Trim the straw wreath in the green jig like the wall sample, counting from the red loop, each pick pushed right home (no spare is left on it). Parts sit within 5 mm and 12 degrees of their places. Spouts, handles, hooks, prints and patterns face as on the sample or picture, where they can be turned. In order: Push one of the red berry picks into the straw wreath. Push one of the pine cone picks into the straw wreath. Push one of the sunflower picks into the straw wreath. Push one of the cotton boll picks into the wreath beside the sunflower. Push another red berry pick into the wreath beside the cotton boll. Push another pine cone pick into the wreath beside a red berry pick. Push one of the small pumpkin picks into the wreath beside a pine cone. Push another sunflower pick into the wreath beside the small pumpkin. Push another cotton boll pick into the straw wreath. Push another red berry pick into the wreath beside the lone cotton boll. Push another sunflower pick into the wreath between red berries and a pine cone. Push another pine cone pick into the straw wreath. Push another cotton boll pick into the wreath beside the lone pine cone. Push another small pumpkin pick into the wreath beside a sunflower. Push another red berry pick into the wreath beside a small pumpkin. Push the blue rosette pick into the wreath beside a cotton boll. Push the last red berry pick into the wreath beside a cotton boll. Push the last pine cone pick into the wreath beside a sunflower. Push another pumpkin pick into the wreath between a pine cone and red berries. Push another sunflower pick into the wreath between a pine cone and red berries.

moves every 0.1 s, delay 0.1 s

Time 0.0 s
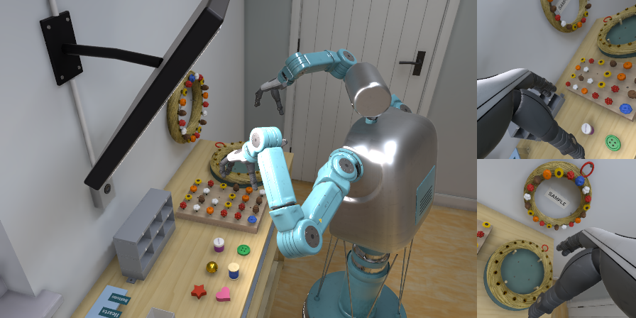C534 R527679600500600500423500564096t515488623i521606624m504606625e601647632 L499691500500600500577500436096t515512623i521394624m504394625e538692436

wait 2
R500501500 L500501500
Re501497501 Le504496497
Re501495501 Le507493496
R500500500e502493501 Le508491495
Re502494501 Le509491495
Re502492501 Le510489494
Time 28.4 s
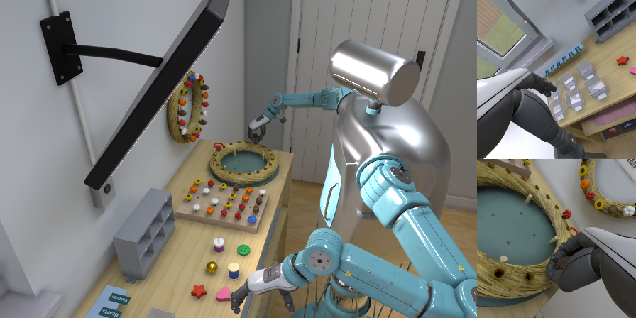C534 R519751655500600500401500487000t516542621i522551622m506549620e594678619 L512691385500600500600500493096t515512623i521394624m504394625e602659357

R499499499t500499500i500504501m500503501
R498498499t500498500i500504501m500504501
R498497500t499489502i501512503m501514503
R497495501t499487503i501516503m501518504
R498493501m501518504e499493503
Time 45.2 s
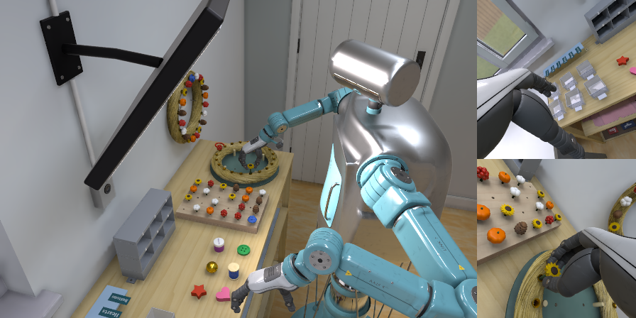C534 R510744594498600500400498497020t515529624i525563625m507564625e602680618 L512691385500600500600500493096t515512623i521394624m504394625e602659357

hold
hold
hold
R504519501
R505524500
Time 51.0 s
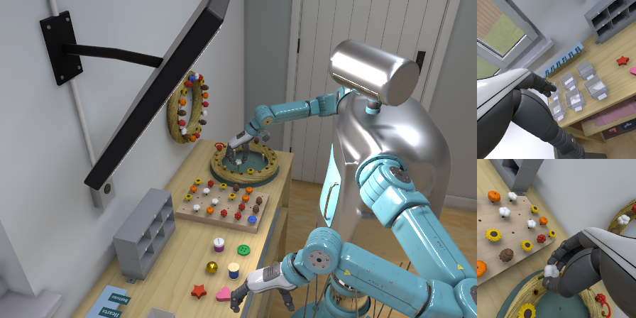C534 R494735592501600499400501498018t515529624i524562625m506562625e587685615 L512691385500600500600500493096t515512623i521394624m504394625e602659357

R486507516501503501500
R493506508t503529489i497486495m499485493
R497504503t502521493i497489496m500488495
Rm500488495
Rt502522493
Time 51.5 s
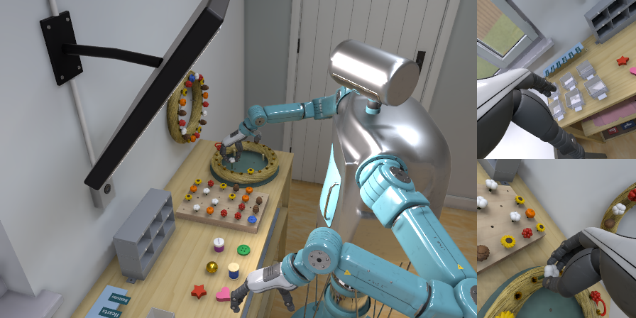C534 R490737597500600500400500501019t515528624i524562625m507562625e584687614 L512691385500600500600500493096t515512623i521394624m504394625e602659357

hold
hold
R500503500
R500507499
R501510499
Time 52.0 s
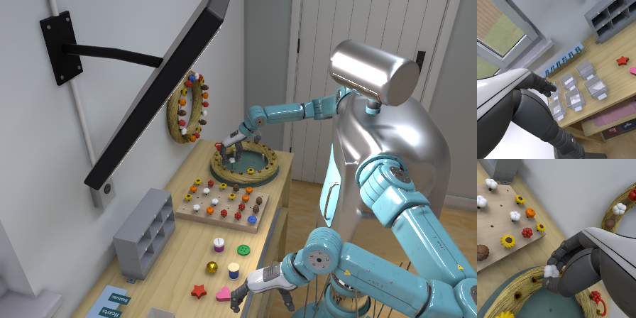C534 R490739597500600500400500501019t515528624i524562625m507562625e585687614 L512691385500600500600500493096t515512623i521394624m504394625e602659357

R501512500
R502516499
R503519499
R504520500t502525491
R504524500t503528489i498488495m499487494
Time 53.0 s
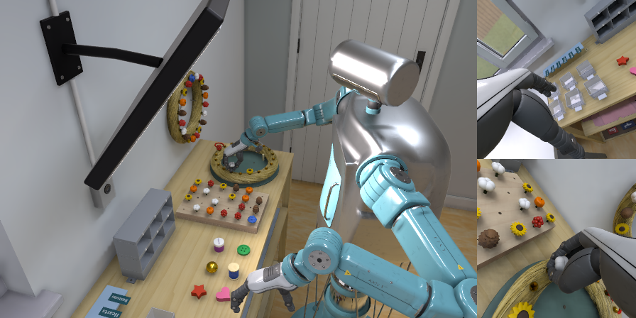C534 R491749597500600500400500501000t516544620i523554623m506550621e586691611 L512691385500600500600500493096t515512623i521394624m504394625e602659357

R500500500t500504499i499496499m500499500
Rt501502499i500501500m500501500
R501500500t501501499i500502500m500502500
Rt500500499i500503500m500503500
Rt500499499i500503500m500503500
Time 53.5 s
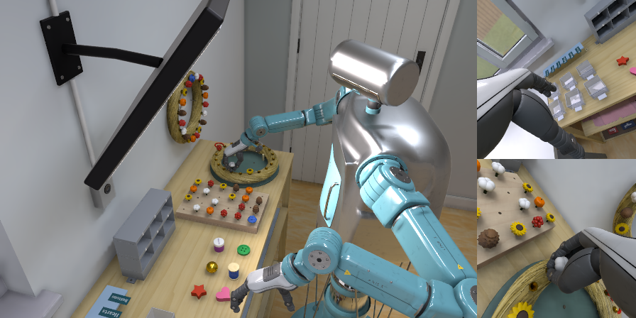C534 R492749597500600500400500501000t516543620i523557623m505551621e586691611 L512691385500600500600500493096t515512623i521394624m504394625e602659357

Rt500498500i500503500m500504500
Rt499491502i501508501m500513503
Rt499488504i501510502m501517504
Rt499488504i501510502m501517505
Rt500492503i500503501m501507503
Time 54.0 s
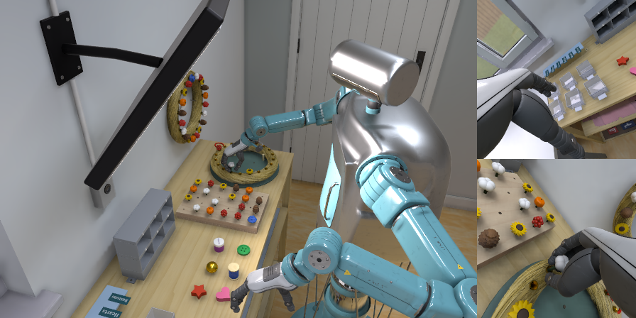C534 R492749597500600500400500501021t515532623i524568625m506568624e586691611 L512691385500600500600500493096t515512623i521394624m504394625e602659357

Rt500495502m500500501
R499499500t500497501
hold
R498498500
R498497501
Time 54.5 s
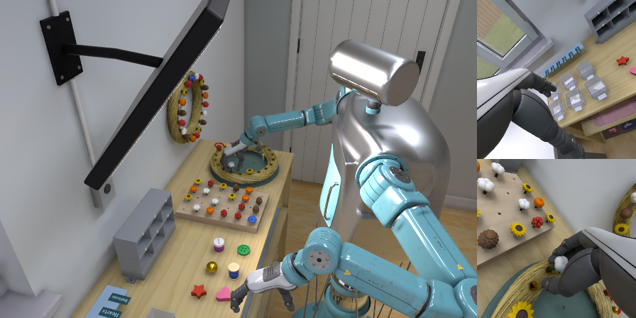C534 R491749597500600500400500501026t515527625i524568625m506568625e586691611 L512691385500600500600500493096t515512623i521394624m504394625e602659357

R497496501t500499500
R497495501
R498493500
R498492500
R498491501
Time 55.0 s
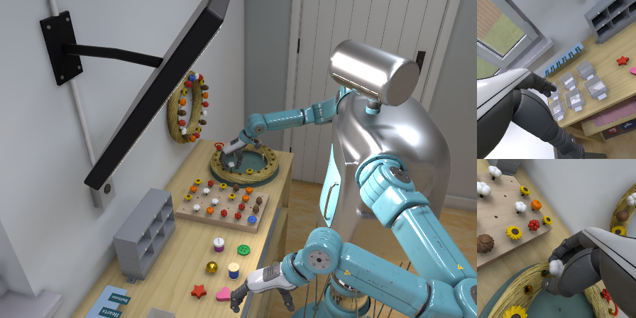C534 R490746597500600500400500501027t515526625i524568625m506568625e585690612 L512691385500600500600500493096t515512623i521394624m504394625e602659357

R499491501
R500492500
R500495500
hold
hold
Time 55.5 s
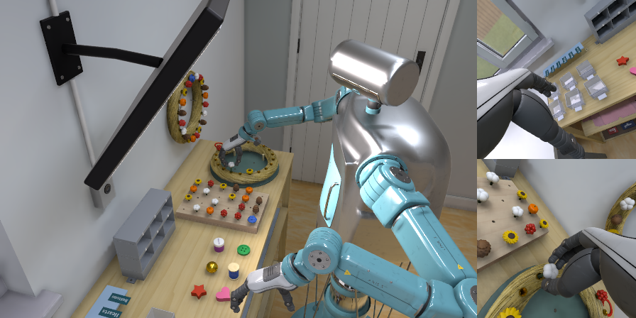C534 R490742597500600500400500501027t515526625i524568625m506568625e584689613 L512691385500600500600500493096t515512623i521394624m504394625e602659357

hold
R499499500t500506500i500496500m500495500
R499499499
R499499499t500506500i500496500m500495500
R499500499t501500500i500501500m500495500
R499500499t502514496i499494499m500494498
R500501499t503527490i498488496m500489494
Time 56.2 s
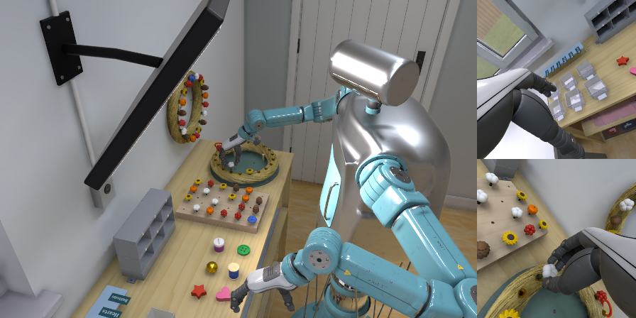C534 R489742597500600500400500501022t515528625i524566625m506563626e584689612 L512691385500600500600500493096t515512623i521394624m504394625e602659357

R501505499t503529489i498487496m499489494
R503510499t502525491i498488496
R504514500t503526490i498488496
R504518500t503529488i498486495m500487494
R504518500t504532487i498484495m500485494
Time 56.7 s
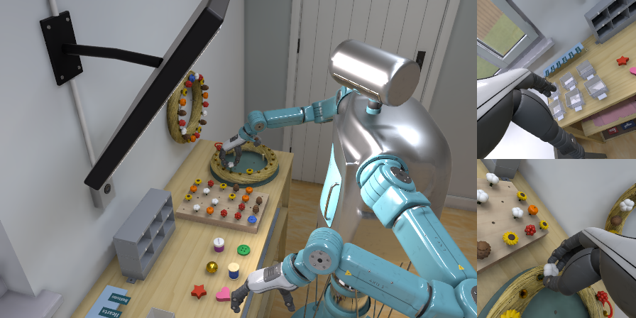C534 R489743597499600500400499501018t515531624i524565625m505563625e585690612 L512691385500600500600500493096t515512623i521394624m504394625e602659357

Rt505533485m500485493
R503517500i497484495
hold
hold
R503517501
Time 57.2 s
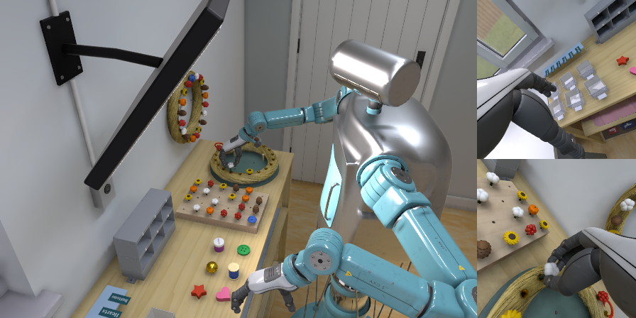C534 R489743596498600501400498501017t515532623i524565625m506564624e585690612 L512691385500600500600500493096t515512623i521394624m504394625e602659357

R503519502
R504522502
R504525501
R504528501
R505529501
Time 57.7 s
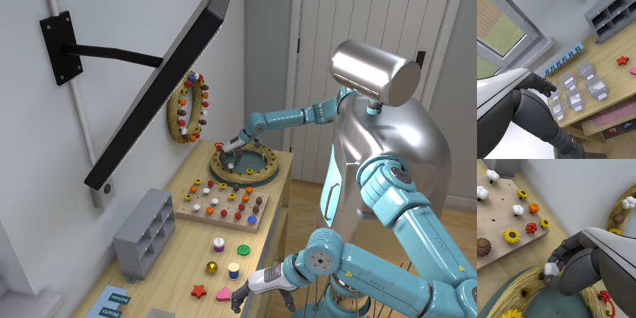C534 R489746597498600500400498501017t515532623i524565625m506564624e585691611 L512691385500600500600500493096t515512623i521394624m504394625e602659357

hold
R505520500
hold
hold
hold
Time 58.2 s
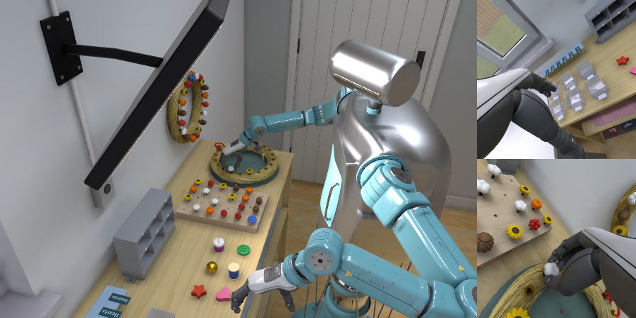C534 R489748597498600500400498501017t515532623i524565625m506564624e585692611 L512691385500600500600500493096t515512623i521394624m504394625e602659357

R502509500t502517495i499491498m500492498
R500503500t500499500i500499500m500499500
R499501500i500501500m500501500
R500501500t500499500i500502500
R501500500t500500499i500502500m500502500
R500497500t500499500i500503500m500503500
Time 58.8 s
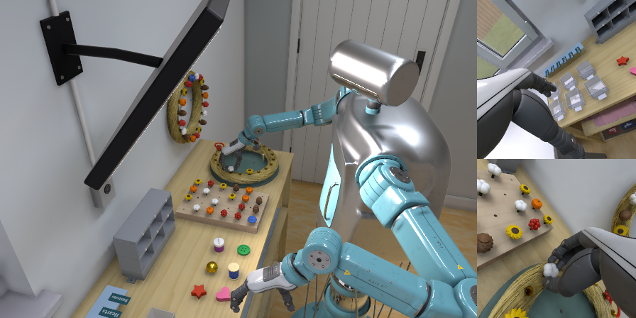C534 R489748597500600500400500501022t515529624i524567626m506565625e584692611 L512691385500600500600500493096t515512623i521394624m504394625e602659357

R500489499t500497500i499503500m500504500
R500480495t500498500
R502480480500497500500t500497500i499500500m500501500
R504486463499493500500i500499500
R505493453499488500500t500498501
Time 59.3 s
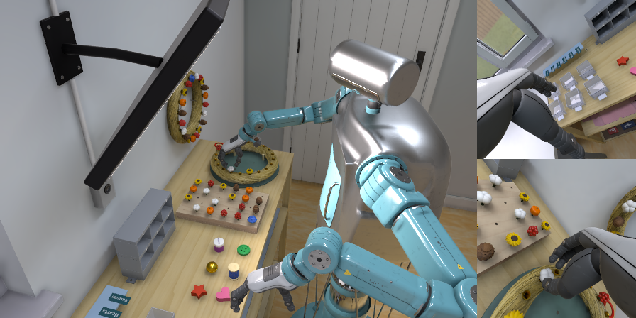C534 R490740589500600500400500496029t515526624i523570626m506569625e584690612 L512691385500600500600500493096t515512623i521394624m504394625e602659357

R505498451500484500500
R505500451500482500500t501499501
R505500451500482500500m500501501
R505500452500482500500
R505500452499482500500
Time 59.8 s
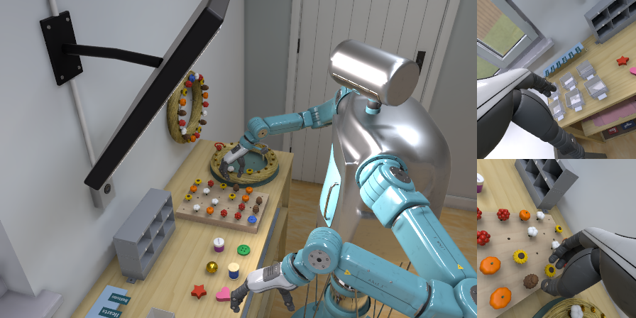C534 R492740566500600500405500469030t515524625i524570626m506570625e578695607 L512691385500600500600500493096t515512623i521394624m504394625e602659357

R505500452499482500500
R505500451500482500500
R505501451500482500500
R505504453500483500500
R505511457499487500500
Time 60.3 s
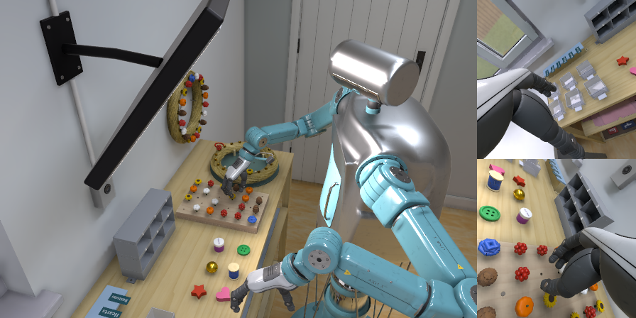C534 R495740540500600500420500440031t515524625i524570626m506570626e569701598 L512691385500600500600500493096t515512623i521394624m504394625e602659357

R504518464499491500500
R503524477
R501525490500498500500
R501520498
R500512500
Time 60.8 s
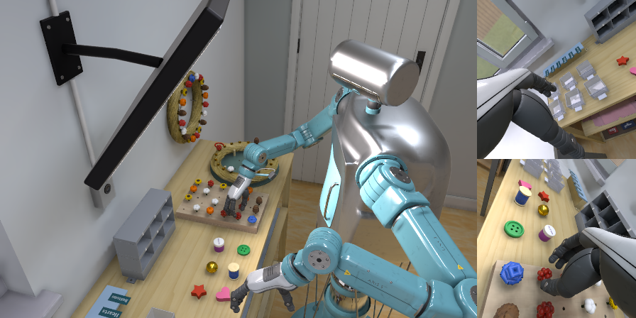C534 R497751527500600500428500431031t515524625i524570626m506570626e568706591 L512691385500600500600500493096t515512623i521394624m504394625e602659357

R500506500
hold
hold
hold
R500500501t500506500i500494500m500494500
hold
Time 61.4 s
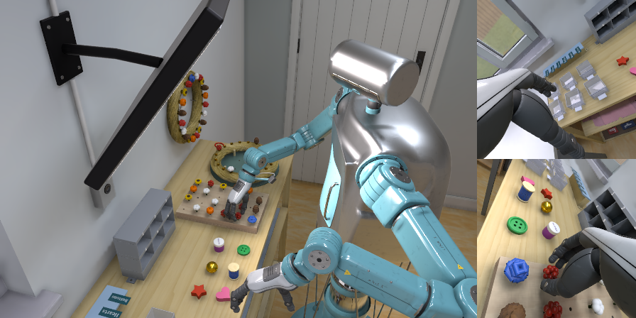C534 R497753527500600500428500431028t515525625i524568626m506569626e568706591 L512691385500600500600500493096t515512623i521394624m504394625e602659357

Rt500506500i500494500m500494500
Rt500501500m500494500
Rt501513496i499494498m500494497
Rt502526490i498488495m500489494
Rt504536484i497484494m500485492
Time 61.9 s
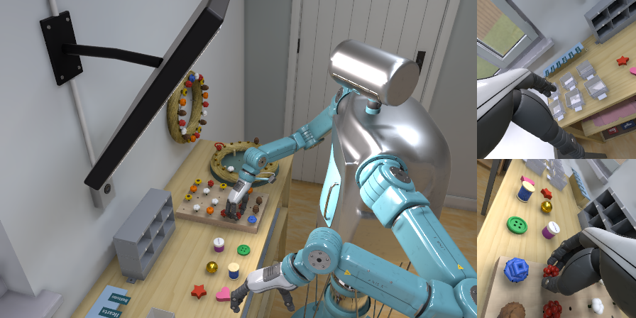C534 R497752527500600500428500431019t516530624i524563625m506564625e568706591 L512691385500600500600500493096t515512623i521394624m504394625e602659357

Rt503533485
Ri498484494m499483492
R500497500t503532486i498483494
R500487500
R500476501500501500500
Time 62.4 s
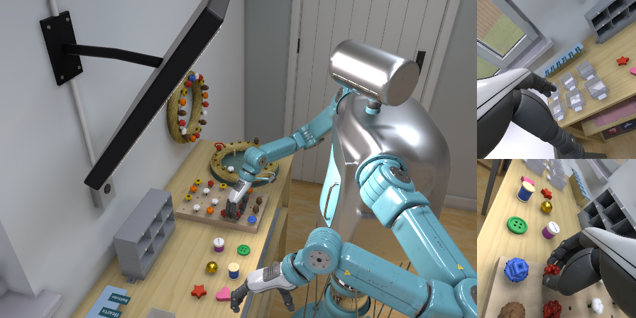C534 R497750527500600500428500431017t516531624i525562625m506564625e568706592 L512691385500600500600500493096t515512623i521394624m504394625e602659357

R499463505500502500500
R497458511500504500500
R494468527500507499500
R491483543500509499500
R489493553500510500500
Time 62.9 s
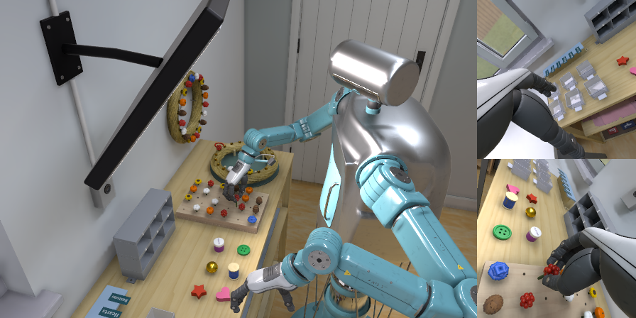C534 R494734538500600500421500438017t516531624i525562625m506564625e567699599 L512691385500600500600500493096t515512623i521394624m504394625e602659357

R488498555500510500500
R488501554500511500500
R488501554500511500500
R489501554501511500500
R489500555501511500500
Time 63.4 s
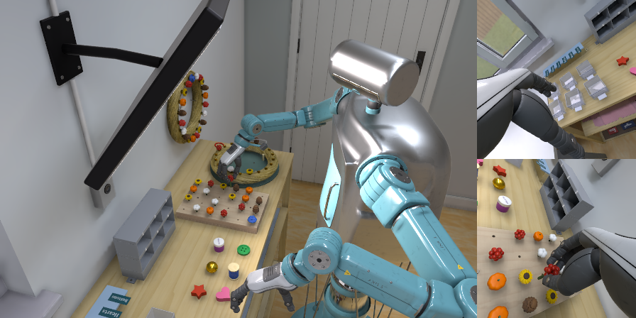C534 R488734567500600500411500455017t516531624i525562625m506564625e574691609 L512691385500600500600500493096t515512623i521394624m504394625e602659357

R488500554501510500500
R488500554500510500500
R489500551500510500500
R490501547500508500500
R492503539501505500500
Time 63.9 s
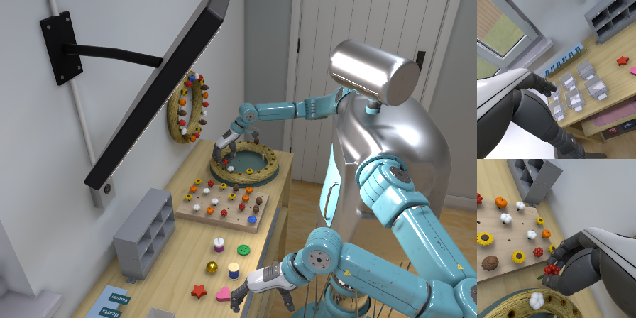C534 R483734594501600499404500471017t516531624i525562625m506564625e576686613 L512691385500600500600500493096t515512623i521394624m504394625e602659357

R494505530501503501500
R496507518
R498507509
R499504503
hold
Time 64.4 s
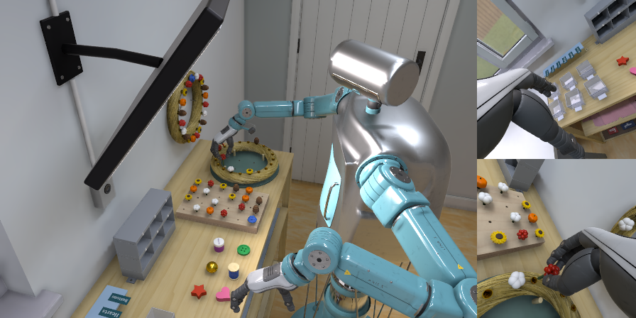C534 R481737603500600500404500473017t516531624i525562625m506564625e575686613 L512691385500600500600500493096t515512623i521394624m504394625e602659357

R500501500
hold
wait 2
R500503499
R501506498
R501510499
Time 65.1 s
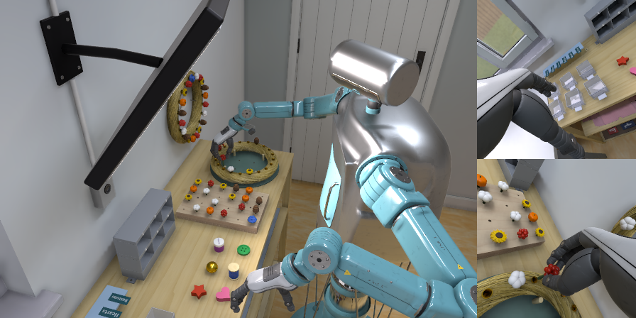C534 R481738603500600500404500473017t516531624i525562625m506564625e575686613 L512691385500600500600500493096t515512623i521394624m504394625e602659357

R501512499
R502516499
R503518499
R504519500
R504525500
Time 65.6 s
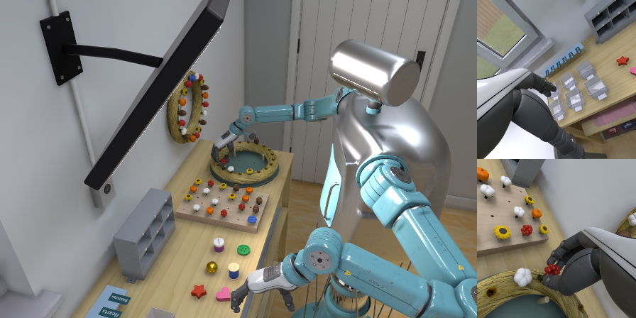C534 R481743602498600500404498473017t516531624i525562625m506564625e575688611 L512691385500600500600500493096t515512623i521394624m504394625e602659357

R504528500
R504530500
R505529500
R505528500
hold
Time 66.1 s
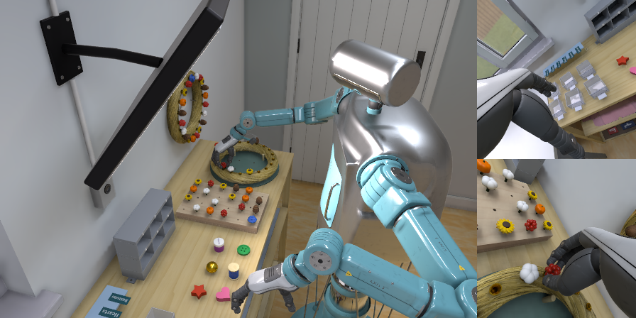C534 R481749602498600500404498473016t516531624i525562625m506564624e575690610 L512691385500600500600500493096t515512623i521394624m504394625e602659357

hold
R505517500
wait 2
R502509500t501517494i498492497m500491497
R500502500t500499500i500499500m500499500
R500501500i500501500m500501500
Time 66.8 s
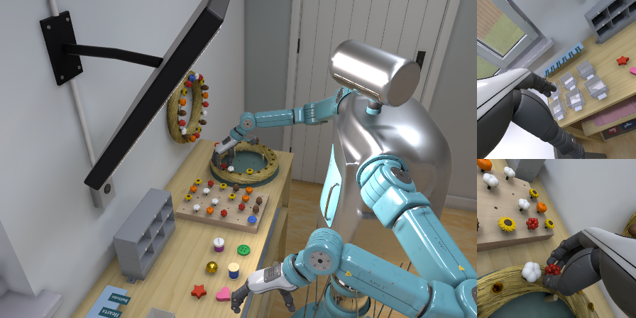C534 R481749602499600500404499473018t516530624i525562625m506564624e575690610 L512691385500600500600500493096t515512623i521394624m504394625e602659357

R501500500t500499500i500502500
R501499500t500499500i500502500m500502500
R500497500t500498500i500502500m500502500
R500488500t500497500i500504500m500504500
R501478497i500503500m500503500
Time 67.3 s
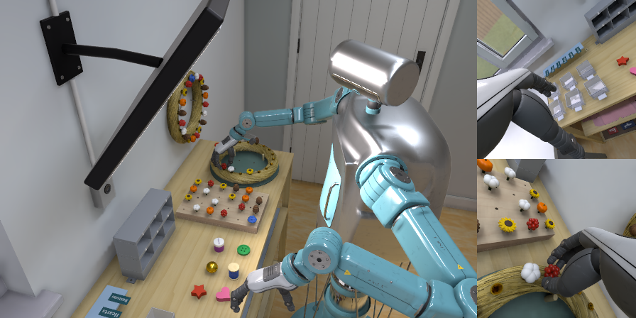C534 R481747602500600500404500473025t516527624i525566625m506568625e575690610 L512691385500600500600500493096t515512623i521394624m504394625e602659357

R508474484500499500500t500498500m500501500
R515477469500498499500i499501500m500499500
R521486458499497499500i499501500
R523494453499496500500
R524499451499495500500
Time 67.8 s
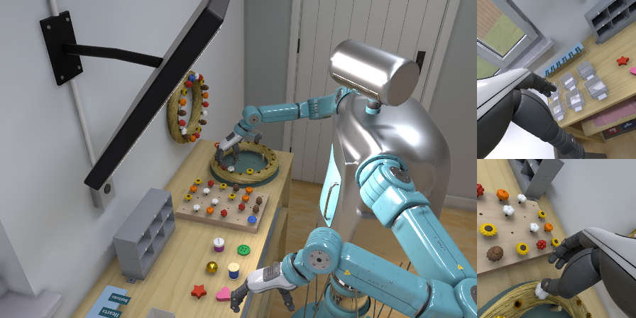C534 R489738586500600500405500469028t516525624i524568625m506569625e581687614 L512691385500600500600500493096t515512623i521394624m504394625e602659357

R524500451500495500500i500501500
R524501451500495500500t499499500
R524501451500495499500
R524500451499495499500
R524501451499495500500
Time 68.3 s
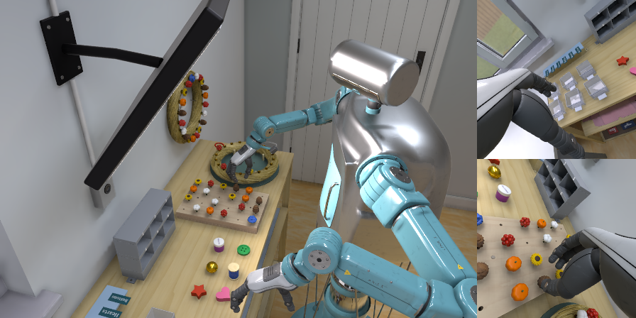C534 R502738560500600500408500461029t515525624i524569625m506569625e584692610 L512691385500600500600500493096t515512623i521394624m504394625e602659357

R524502452500495500500
R523505453500495500500
R520514459500496500500
R516523468
R509528481499498500500
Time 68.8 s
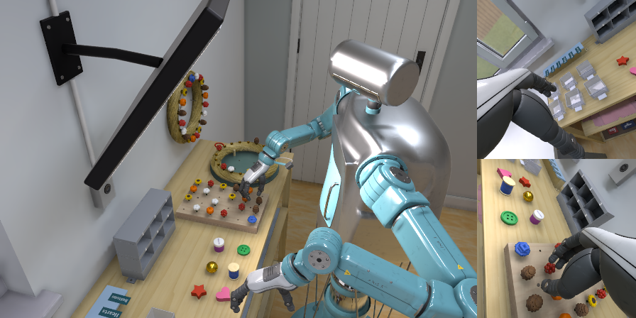C534 R513743538500600500411500455029t515524624i524569625m506569625e585703600 L512691385500600500600500493096t515512623i521394624m504394625e602659357

R504527492
R501521499500500500500
R500513500
R500506500
hold
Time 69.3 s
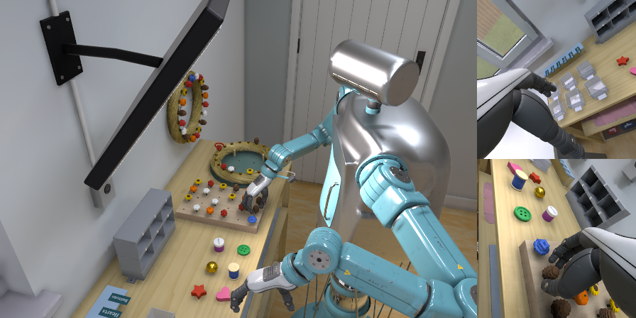C534 R514752536500600500411500454029t515524624i524569625m506569625e588706598 L512691385500600500600500493096t515512623i521394624m504394625e602659357

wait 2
R500500501t500504500i500496500m500496500
hold
R499501501t500504500i500496500
Rt500504500i500496500m500496500
Rt500499500i500496500m500501500
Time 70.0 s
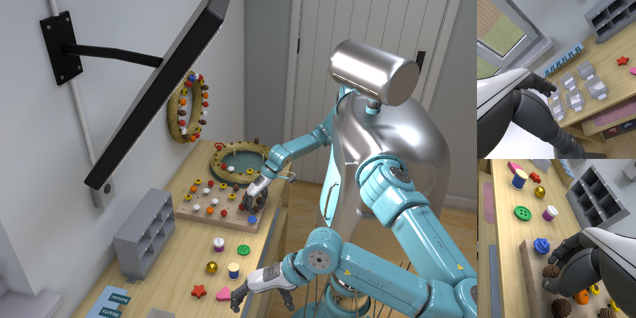C534 R514753536500600500411500454022t515528624i524565625m506565625e588706598 L512691385500600500600500493096t515512623i521394624m504394625e602659357

Ri500496500
Rt501507498i499498499m500498499
Rt502521494i498493497m500491497
Rt502522493i498493497m500490497
Rt501516496m500493498
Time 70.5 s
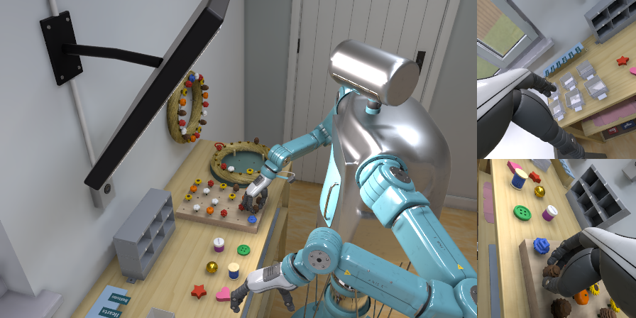C534 R514753536500600500411500454018t515530624i524563625m506564624e588706598 L512691385500600500600500493096t515512623i521394624m504394625e602659357

Rt502519494i499490497m500491497
R500497500t502522493i498489497m499489496
R500488500t502523492
R500476501t502524491i498488496m499488495
R498463504500501499500t502524491i498487496
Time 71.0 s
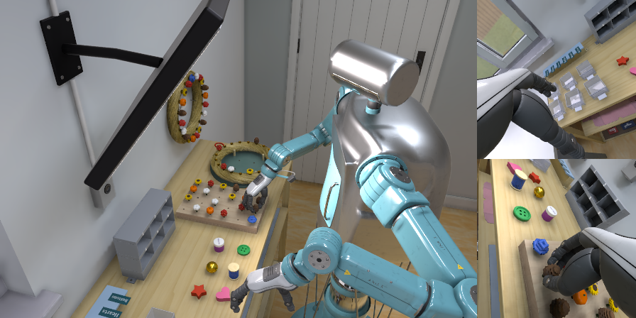C534 R513749536500600500411500454018t515531624i523563625m506564625e587705599 L512691385500600500600500493096t515512623i521394624m504394625e602659357

R495456509500503499500t502525491m500487495
R489460521500506500500i498486495
R482470534500508500500t503529489i498485495m500486494
R477484543500509500500t503529488
R475494547500509500500t503530487i497484494m500485493
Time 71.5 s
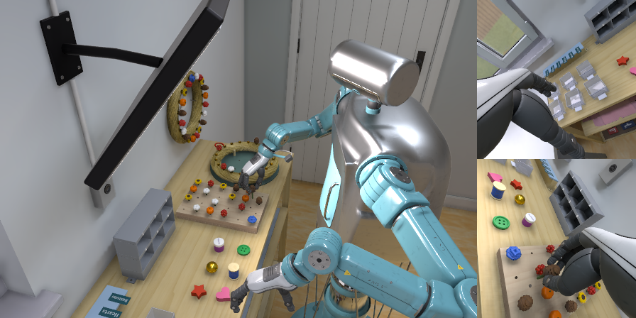C534 R508731547500600500407500463017t515531624i524563625m506563625e582697606 L512691385500600500600500493096t515512623i521394624m504394625e602659357

R474499549500509500500t503531486m499484492
R474500549500509500500
R474500549500509500500i497483494
R474500549500510500500
R475500549501510500500
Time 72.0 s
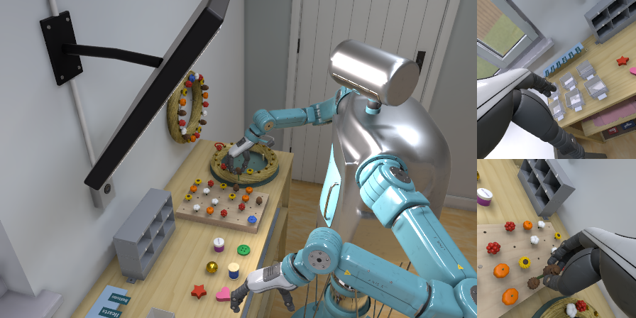C534 R494730573501600499402501478017t515532624i523563625m505563625e582690612 L512691385500600500600500493096t515512623i521394624m504394625e602659357

R475501549501509501500
R474501549501509501500
R474500548500509500500
R476502545500508500500
R478506541501507500500
